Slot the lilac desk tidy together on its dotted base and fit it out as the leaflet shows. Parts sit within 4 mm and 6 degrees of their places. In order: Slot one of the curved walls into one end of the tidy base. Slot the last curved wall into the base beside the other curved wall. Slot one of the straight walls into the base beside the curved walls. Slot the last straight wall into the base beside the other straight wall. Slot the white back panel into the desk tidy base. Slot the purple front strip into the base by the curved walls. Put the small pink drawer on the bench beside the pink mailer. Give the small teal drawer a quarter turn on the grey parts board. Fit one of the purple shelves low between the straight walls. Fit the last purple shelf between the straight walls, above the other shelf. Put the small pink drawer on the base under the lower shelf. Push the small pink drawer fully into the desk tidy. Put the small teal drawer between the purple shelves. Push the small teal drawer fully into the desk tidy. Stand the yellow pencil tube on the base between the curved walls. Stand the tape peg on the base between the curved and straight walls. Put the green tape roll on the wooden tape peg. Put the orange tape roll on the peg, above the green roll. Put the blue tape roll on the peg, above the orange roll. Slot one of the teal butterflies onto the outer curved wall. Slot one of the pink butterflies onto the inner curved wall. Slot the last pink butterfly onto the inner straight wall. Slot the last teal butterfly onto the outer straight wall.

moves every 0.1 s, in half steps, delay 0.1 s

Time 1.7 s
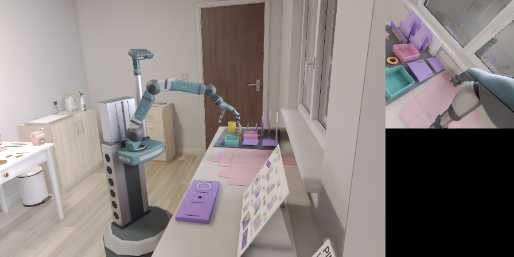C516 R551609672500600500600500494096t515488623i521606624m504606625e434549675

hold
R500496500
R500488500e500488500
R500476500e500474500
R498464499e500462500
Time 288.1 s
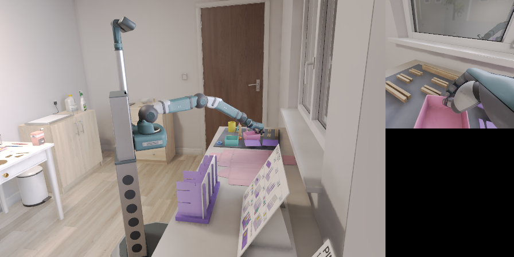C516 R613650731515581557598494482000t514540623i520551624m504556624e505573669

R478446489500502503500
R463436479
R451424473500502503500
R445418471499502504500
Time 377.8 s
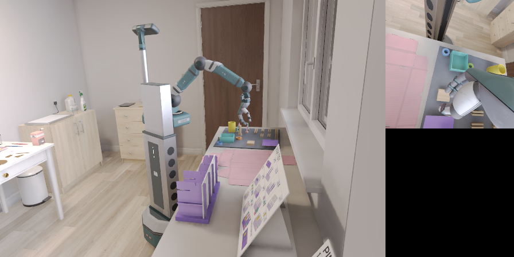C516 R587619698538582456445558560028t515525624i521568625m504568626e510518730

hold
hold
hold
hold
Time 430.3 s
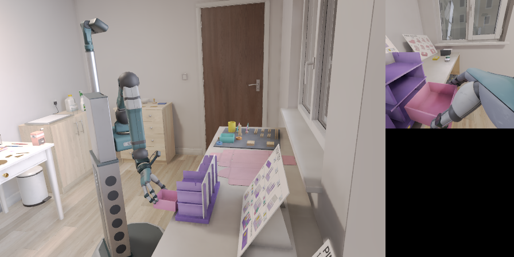C516 R457647512566570473469493405087t516496625i521598626m504597626e421530575

hold
hold
R502500501
R504500501501500498500t499514501i500494501
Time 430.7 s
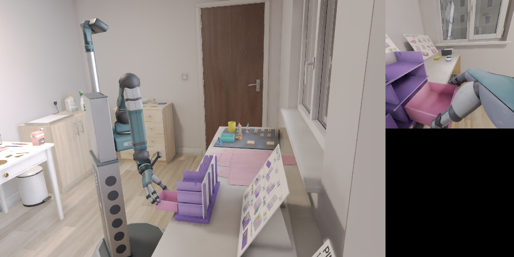C516 R458648512566570473469493405087t516496625i521598626m504597626e421530574

R510500500
R511500498
R511500498501498498500
R508500499
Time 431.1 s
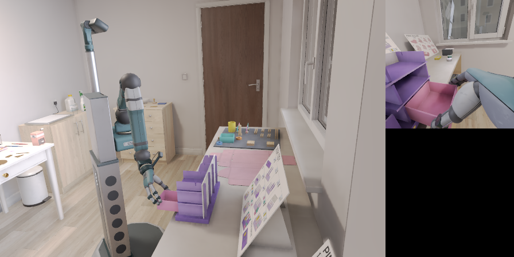C516 R460648512567570474469494405086t515496625i521598626m504597626e422530574

R506500499
hold
hold
hold
R512500496
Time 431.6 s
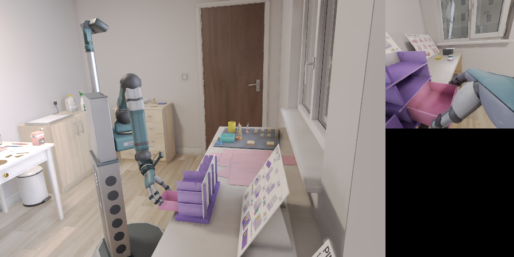C516 R461648512567569474470494405086t515496624i521598626m504597626e422531575

R526500491501496498500
R533502489501496498500
R531500490500496497500
R531500490500496497500
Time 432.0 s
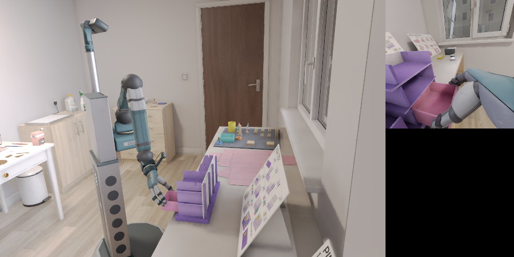C516 R466648510568569476471495404086t515496624i521598626m504597626e424532575

R533502489501496498500
R533502489501496498500
R529500491
R517498497
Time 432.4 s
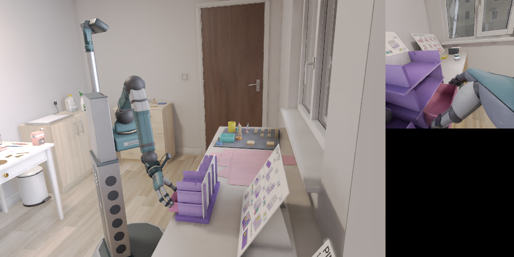C516 R473649508570568478474496404086t515496624i521598626m504597626e427534574

R506500499
R500500500500500500500
hold
hold
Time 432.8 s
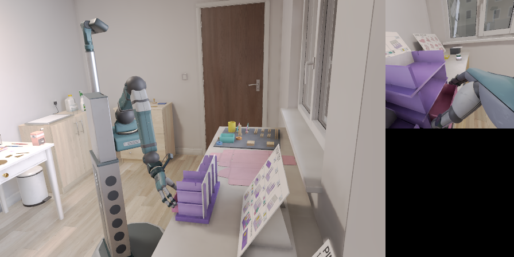C516 R475648507570568479475496403086t515496624i521598626m504597626e428534574

R500502500
R500504500t500510501i500496501m500494500
Rt500503500i500499500m500498500
Rt500499500i500501500m500501500
Rt500497500i500503499m500503500
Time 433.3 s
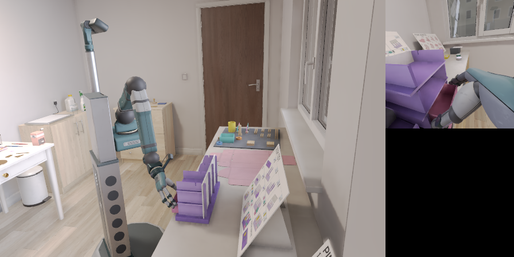C516 R475649507570568479475496403087t515496624i521599626m504598626e428535574

Rt500496500i500504499m500505500
Rt500490497i500510495m500511498
Rt500492497i500513493m500509498
Rt500495498i500507497m500505499
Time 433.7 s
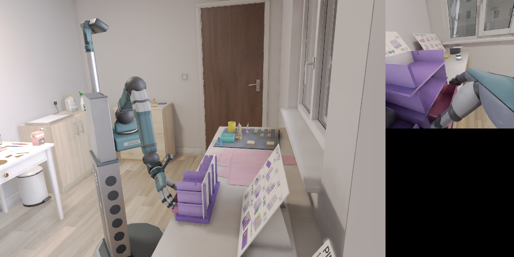C516 R475649507570568479475496403096t515489623i521603625m504605625e428535574

R499500502i500501499
R488500504i500498501
R477500505499502502500
R471498506499502502500
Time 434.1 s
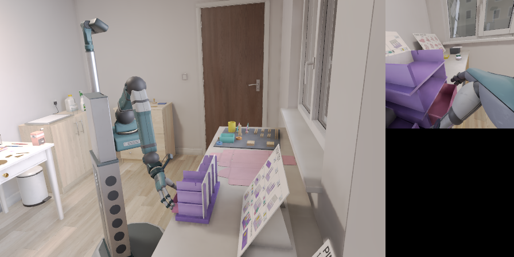C516 R474649507570568478474496403096t515484621i521610622m504610624e428534574

R473498508499502502500
R473500508499502504500
R475500504
R485500504499502502500
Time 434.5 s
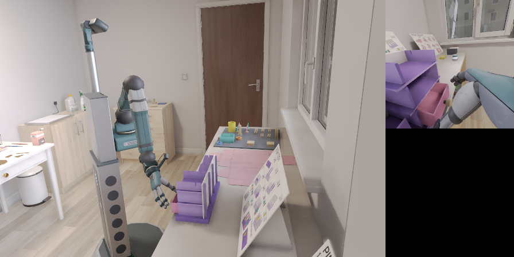C516 R468649509568569477473494404096t515484621i521609622m504610624e425533574

hold
R500500500
Rt500506502i500495502m500493501
Rt500512503i500489503m500487501
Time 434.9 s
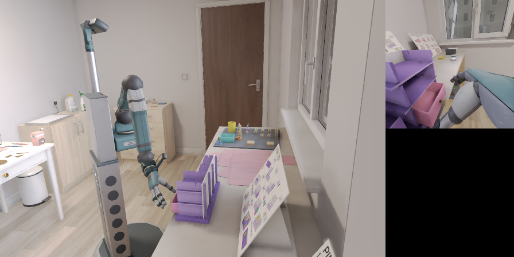C516 R466649509568570476472494404096t515485621i521609623m504609624e424532574

hold
Rt500507501i500491501m500487500
Rt500504500i500487500m500488500
Rt500513500i500488500m500488500
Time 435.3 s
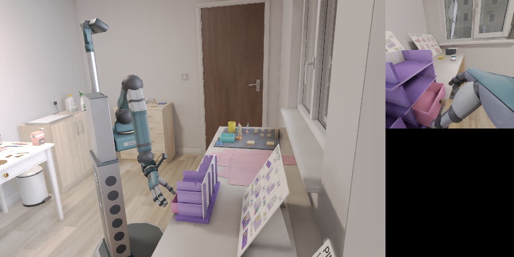C516 R466649509568570476472494404082t515496624i521595625m504593625e424532574

Rt500513500i500488500m500488500
Rt500512500i500488500m500490500
Rt500511500i500495500m500495500
Rt500504500i500496500m500497500
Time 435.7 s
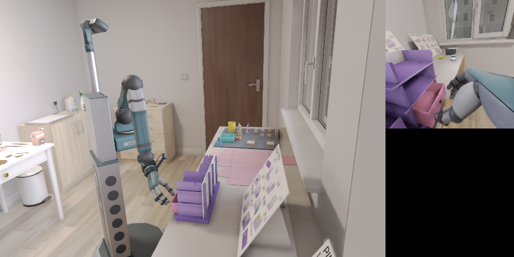C516 R466649509568570476472494404053t515511624i521579625m504578625e424532574

Rt500503500
Rt500499500i500499500m501500500
Rt500505500i500496500m500498500
Rt500503500i500499500m500499500
Rt500506500i500496500m500498500
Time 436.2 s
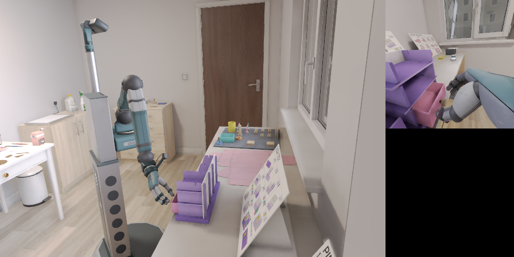C516 R466649509568570476472494404046t515515624i521576625m504577625e424532574

Rt500501500i500501500m500501500
Rt500499500m500501500
hold
hold
R511502498500498500500
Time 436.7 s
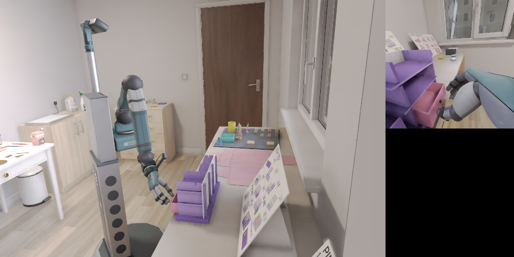C516 R466649509568570476472494404043t515518624i521576625m504576625e424532574

R523506495500496500500
R530506492500496500500
R527504492500496500500
R526504494500496500500
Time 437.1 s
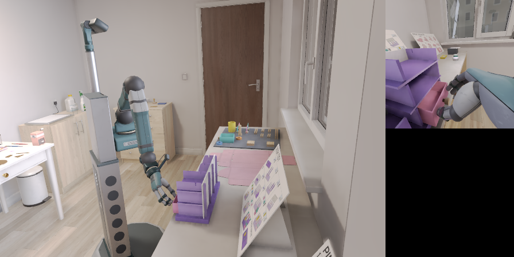C516 R469650509568570477474494404044t515517624i521576625m504576625e426534574

R526506494500496500500
R522502493
R515500496500498500500
hold
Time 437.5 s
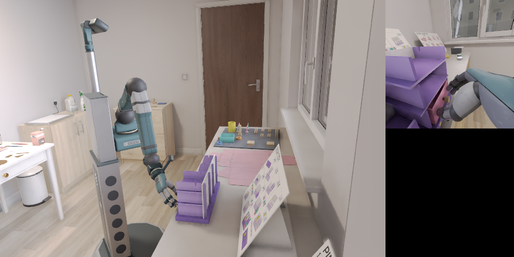C516 R476651507569570479477494403044t515517624i521576625m504576625e429536573

hold
R502500501
hold
hold
hold
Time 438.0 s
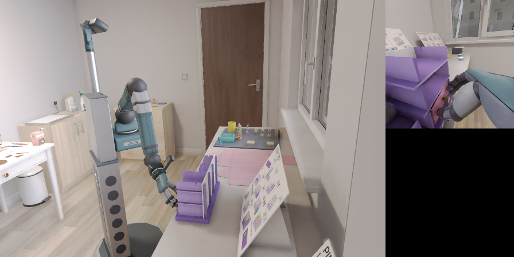C516 R477651507569570480478494403044t515517624i521576625m504576625e429536574

R485500504499502502500
R471500506
R467498508499504502500
R470498508498502503500
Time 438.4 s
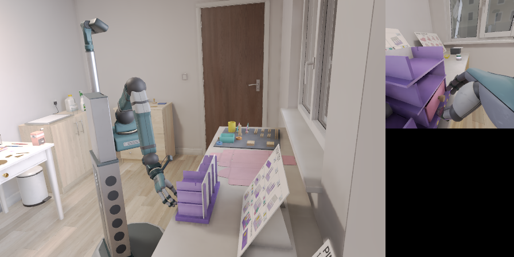C516 R473651508568570478476493403044t515517624i521576625m504576625e428535573

R482500504
hold
hold
hold
R492482511501502498500t500494500i500506500m500506500
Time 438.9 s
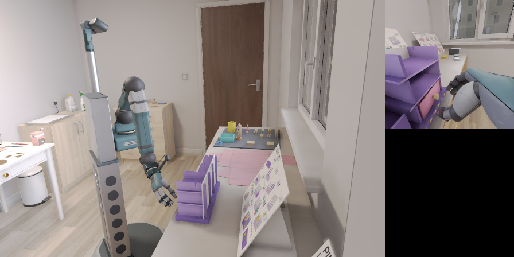C516 R469651509567571477476492403044t515517624i521576625m504576625e426534573

R485460524501504496500t500482500i500518500m500518500
R477440535500504493500t500475499i500525500m500528500
R474430543501506491500t500475496i500526496m500526498
R475424546503506490500t500483496
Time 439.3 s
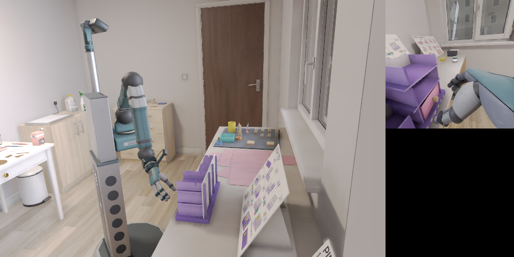C516 R466643513568569476473493404078t515501625i521594626m504595626e423527578

R474422548501506491500
R474424548501506491500
R476428544503506492500
R481440538502504494500
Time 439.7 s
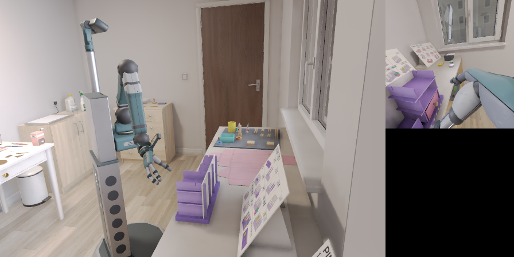C516 R460626523572564473468496405096t515484621i521606624m504610623e416513592

R486458527501502496500
R494478515
R499492504501500498500
hold
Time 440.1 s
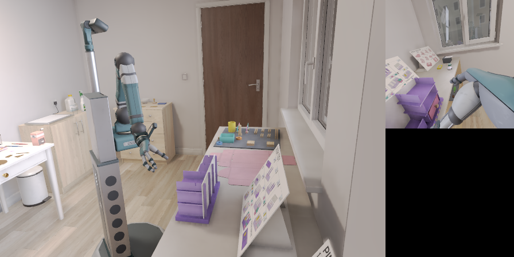C516 R457616529574562472466498406096t515484621i521606624m504610623e411506603

hold
B500500501
B500500507
B500500518
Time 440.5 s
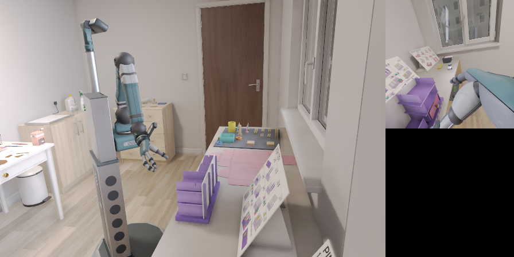C516 R457616529574562472466498406096t515484621i521606624m504610623e411506603

B499500530
R502500501 B499500542
B500500551
B501500560
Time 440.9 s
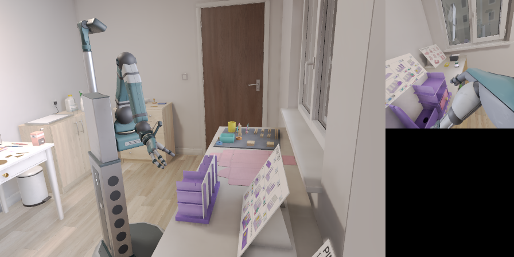C516 R467616538576561481476499403096t515484621i521606624m504610623e413506605

B501500568
B501500573
R500500500 B501500576
B501500576
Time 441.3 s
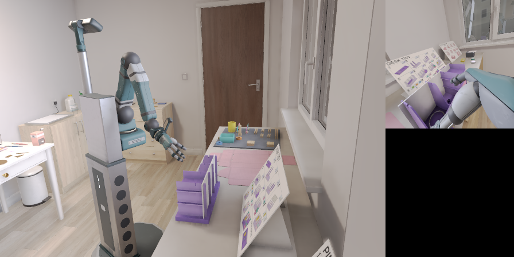C516 R484616558579561497497499400096t515484621i521606624m504610623e417506612

B501500574
B501500571
B501500566
B501500557
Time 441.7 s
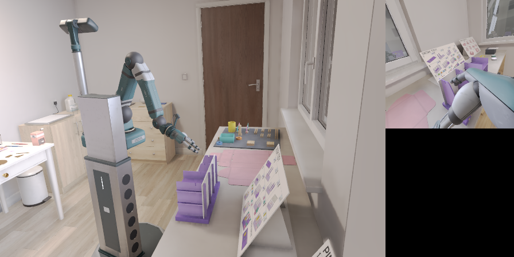C516 R497616583578561515520499402096t515484621i521606624m504610623e420506621

B501500548
B501500538
R500500500 B501500527
B501500514
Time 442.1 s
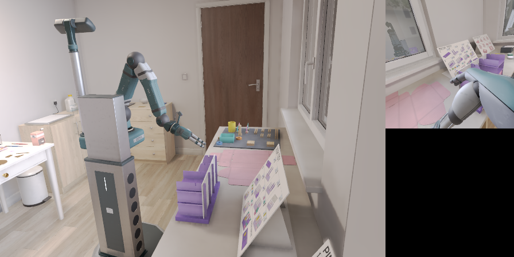C516 R502616599575561525533499406096t515484621i521606624m504610623e420506626

R498500499 B502500504
B505499500
B511499500
B516500502
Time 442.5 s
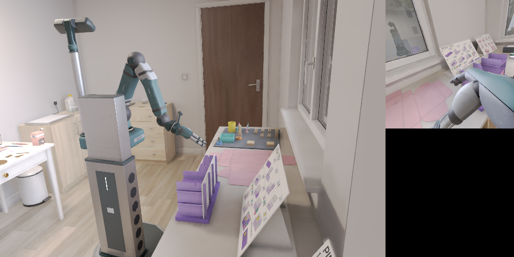C516 R503616601575561526533499406096t515484621i521606624m504610623e421506628

B521500506
B526500506
B531500507
R502500501 B536500508
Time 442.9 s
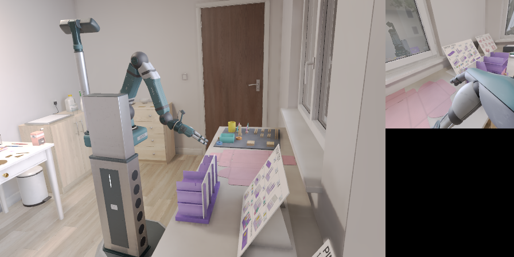C516 R506616609575561525533499405096t515484621i521606624m504610623e424506636

B541501508
B545501509
B549501507
B553501506
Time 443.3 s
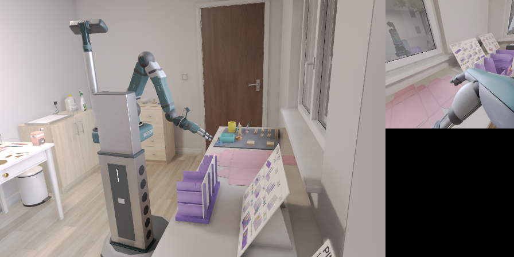C516 R513616627575561525533499406096t515484621i521606624m504610623e430506652

B557502505
B560502504
B563502502
B566502501
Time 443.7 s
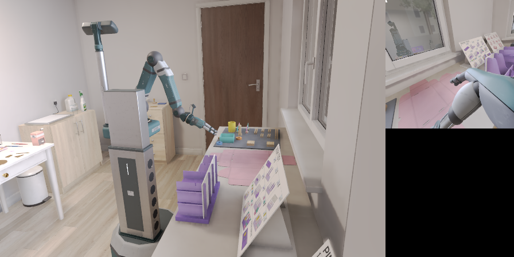C516 R522616649575562526534498406096t515484621i521606624m504610623e439506676

B568501499
B569501498
B571501499
B573501498
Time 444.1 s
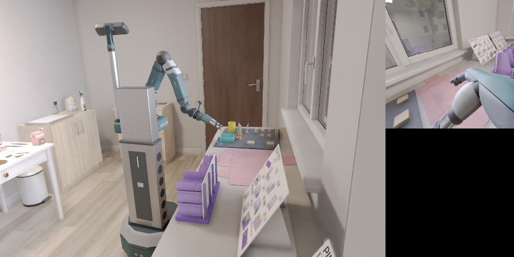C516 R534616681574561526534499406096t515484621i521606624m504610623e450506704

B574501497
B573501497
B573501497
B573501497
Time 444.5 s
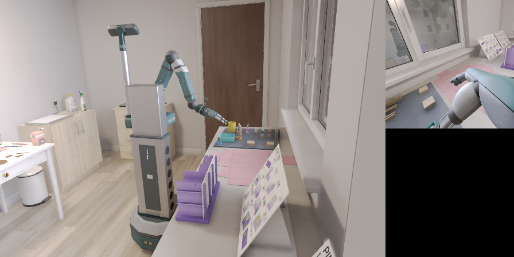C516 R545616711574561526534499406096t515484621i521606624m504610623e461506734

B572500498
B571500498
B569500499
B567500499
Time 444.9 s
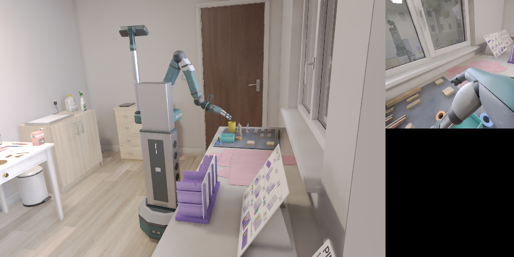C516 R556616740575562526534498406096t515484621i521606624m504610623e472506764

B565500499
B562500500
B559500500
B555500500
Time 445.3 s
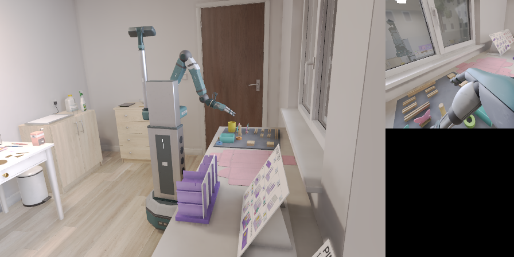C516 R566616766575562525534498406096t515484621i521606624m504610623e483506791

B552500499
B547500499
B543500500
B539500500
